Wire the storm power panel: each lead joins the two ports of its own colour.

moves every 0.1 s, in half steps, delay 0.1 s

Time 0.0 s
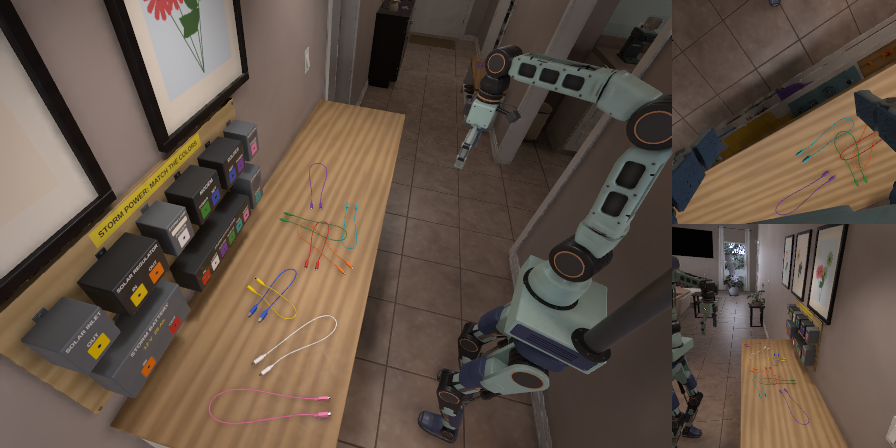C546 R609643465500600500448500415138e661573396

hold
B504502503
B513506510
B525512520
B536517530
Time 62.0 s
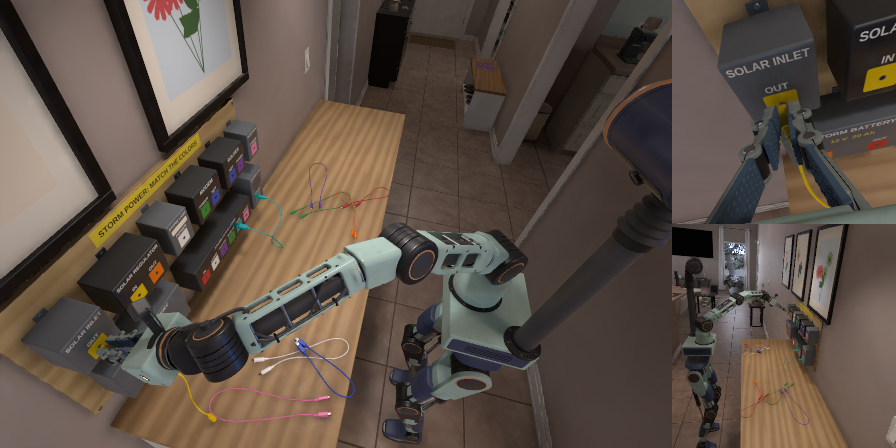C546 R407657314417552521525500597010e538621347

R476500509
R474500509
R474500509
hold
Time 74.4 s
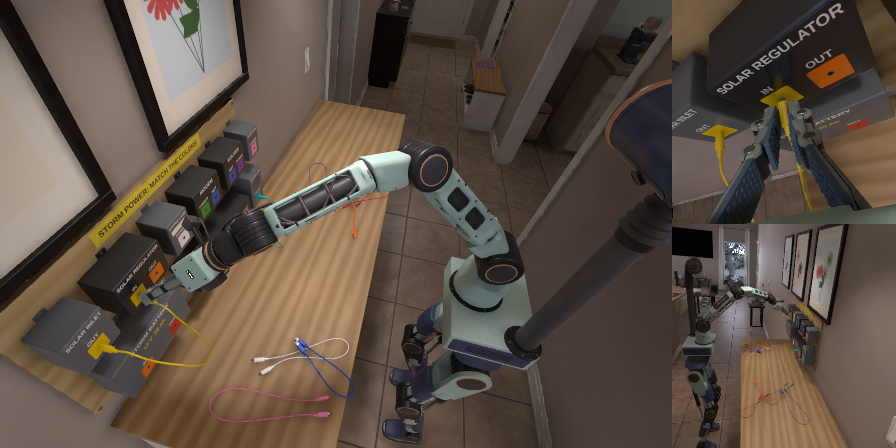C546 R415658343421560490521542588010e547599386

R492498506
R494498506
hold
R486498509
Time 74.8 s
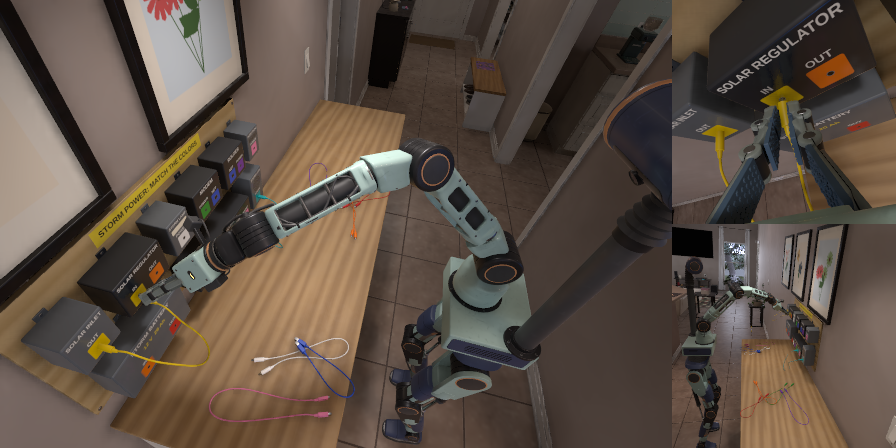C546 R415658343420559490521543588010e548597385

R481498511
R475498511
R471498514
hold
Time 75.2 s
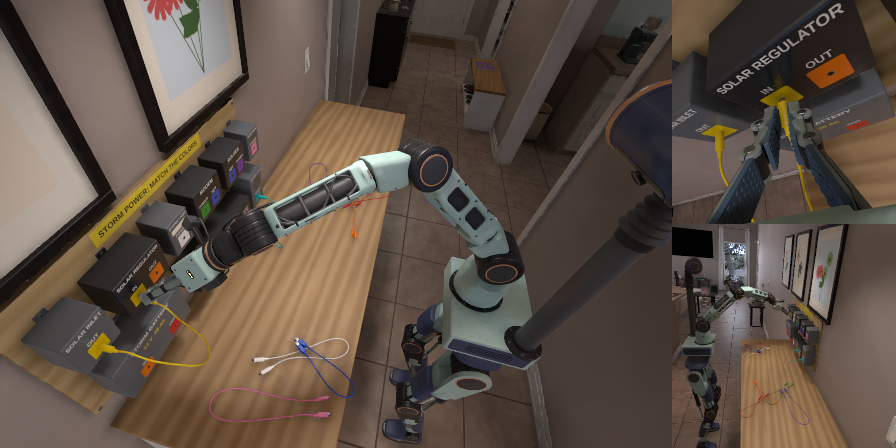C546 R414658343421561490521542588010e547599386

R471498514
hold
hold
R473502512503506512500
R472504510505510518500
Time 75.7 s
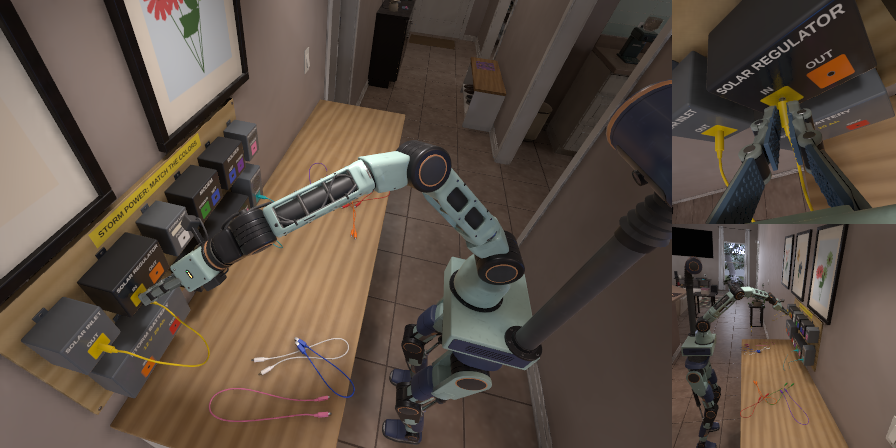C546 R414658343421560490521542588011e547599385

R474506507505510520500
R474506505505508518500
hold
R474506507
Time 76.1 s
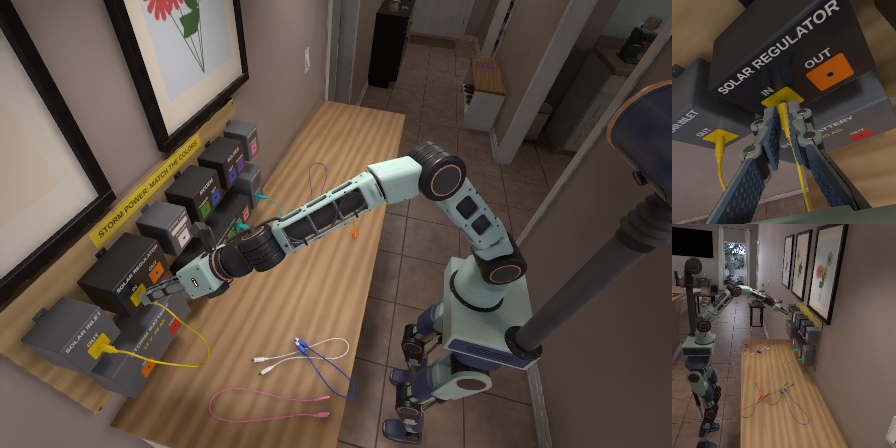C546 R414658343414552496522543588011e550595376

hold
hold
R473504510498498496500
R473500512497494488500
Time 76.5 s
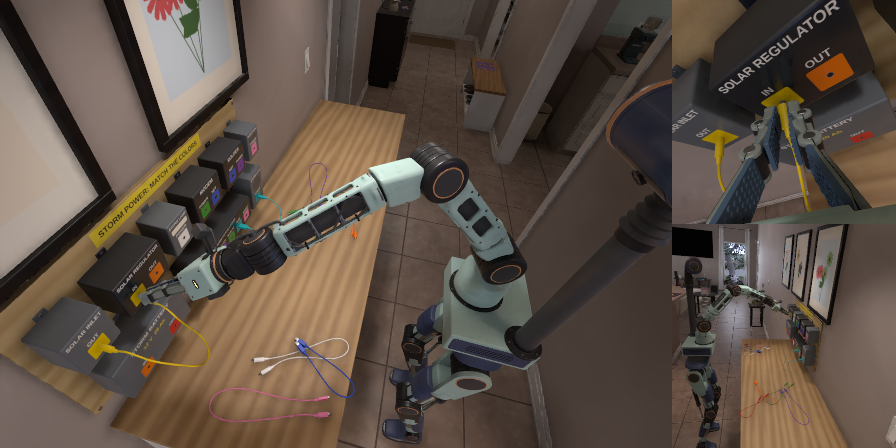C546 R414658343415552496522542588010e550596378

R473498514495492486500
R473496516495494488500
R473494516495494488500
R473494516497494490500
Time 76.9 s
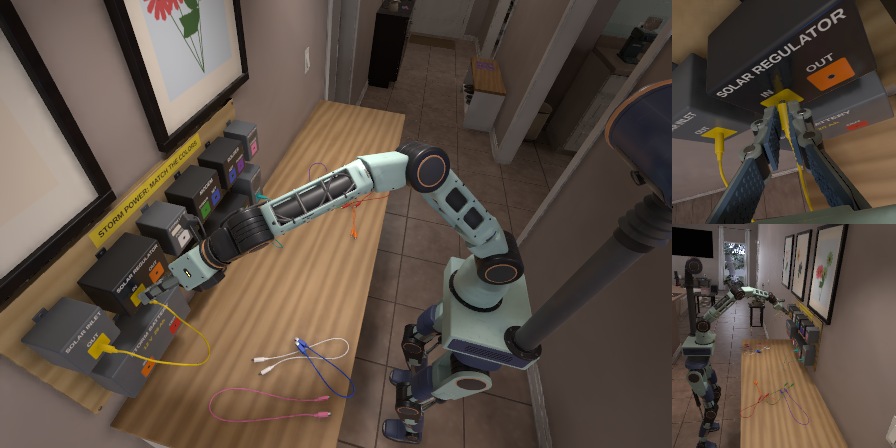C546 R414657344424564488522542588010e544602389

R475496513498498496500
hold
hold
hold
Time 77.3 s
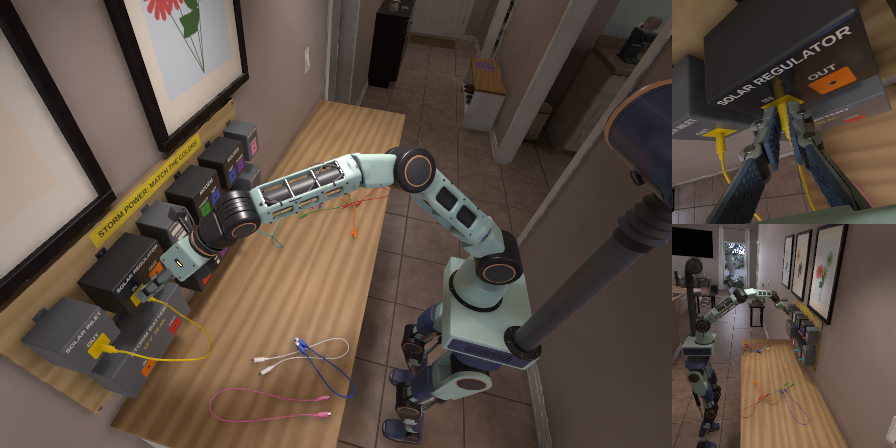C546 R413656344429568485522542588010e542605390

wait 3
R479498511
R477498513
hold
hold
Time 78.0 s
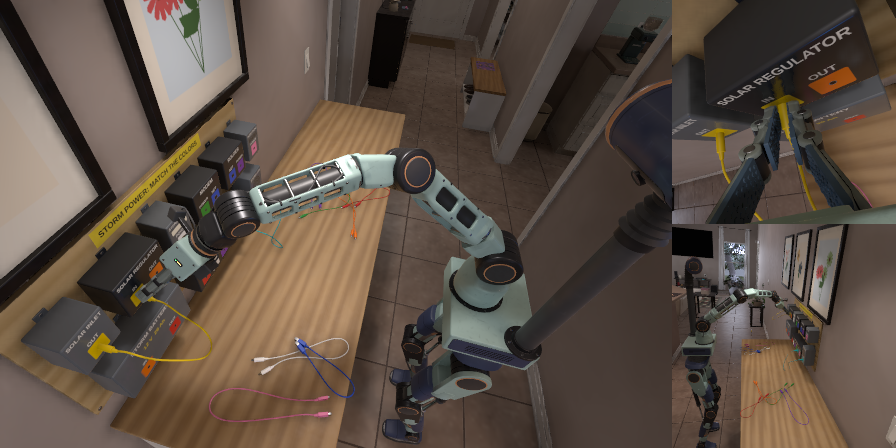C546 R413656344429569484522542588010e541606390

R486500507
R496500500502502506519
R498500500
hold
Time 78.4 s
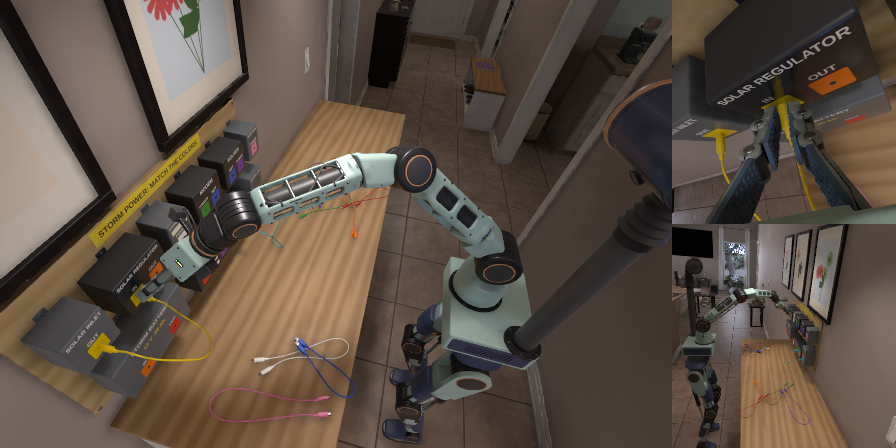C546 R412656344428568485522542588013e542604390

hold
hold
hold
R526486501
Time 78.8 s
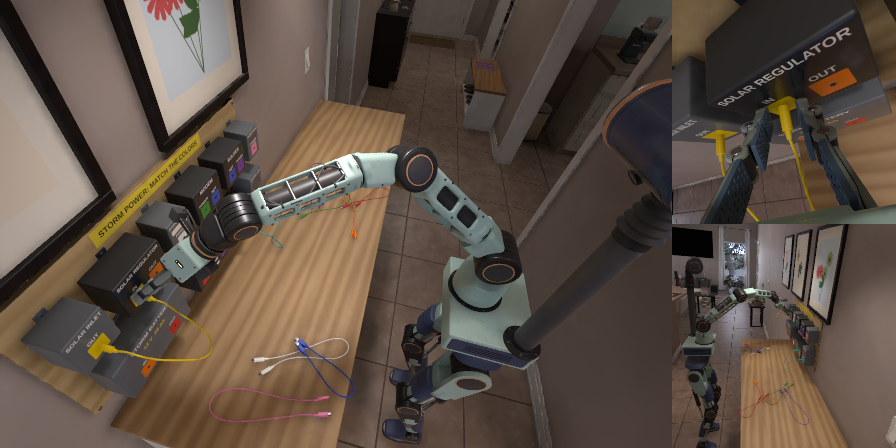C546 R412656344427567486521542588030e543604390

R554474499498500500490
R580472495500500500500
R590492495502500494500
R588530499501502486500
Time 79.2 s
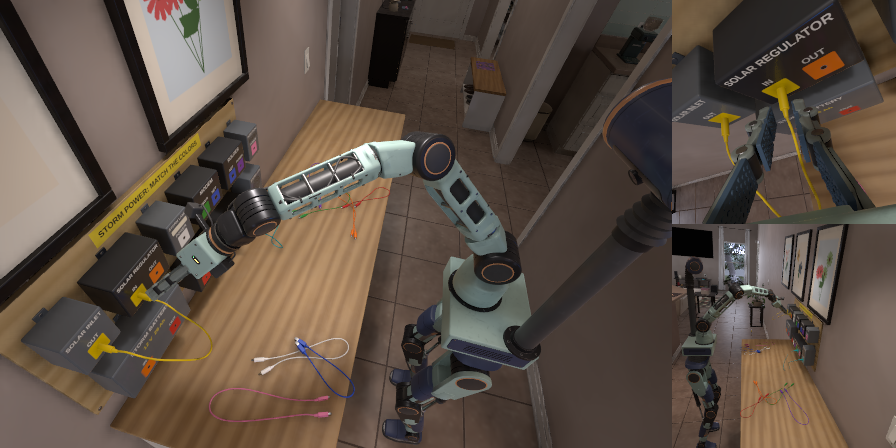C546 R423652344427567486521542588019e552595391

R581562507503504478500
R573580510503506474500
R571584510505506474500
R573584512505506474500
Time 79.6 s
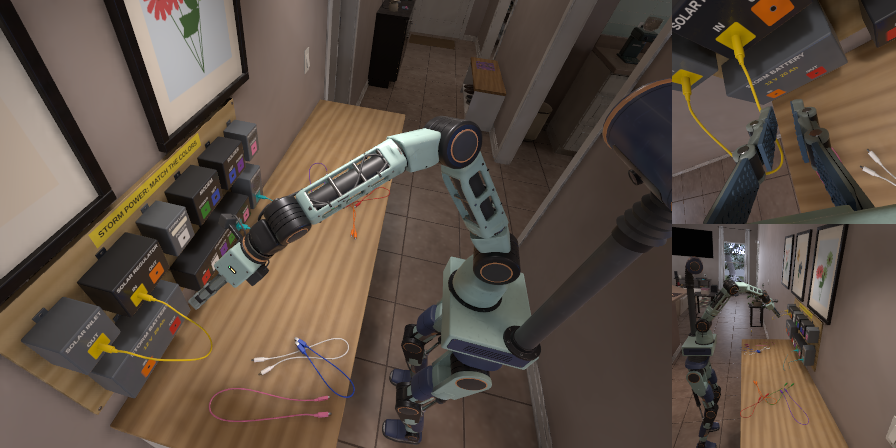C546 R443666346438578490531537588020e561588392

R575584514504504472500
R575586516504504472500
R573584514503506474500
R573582512503506474500
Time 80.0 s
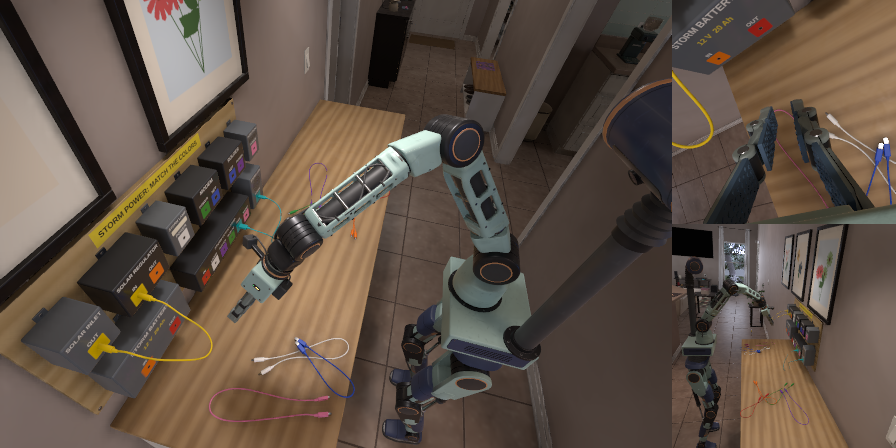C546 R457682348452587494539528588020e561588392

R573582512505506474500
R573584514505506474500
R571582512505504474500
R573582514505504474500
